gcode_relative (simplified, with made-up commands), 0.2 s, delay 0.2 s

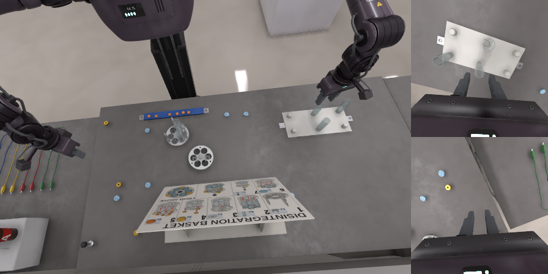R 421 -337 157, 0 0 -100, -44 -90 0, 23. L 352 564 115, 0 0 -100, 15 -99 0, 40. Base. Camera 716 123 790, -40 -2 -92, 14 99 -9

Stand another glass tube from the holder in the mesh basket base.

T2 G91 G1 X-0.9 Y-0.2 Z-10.9
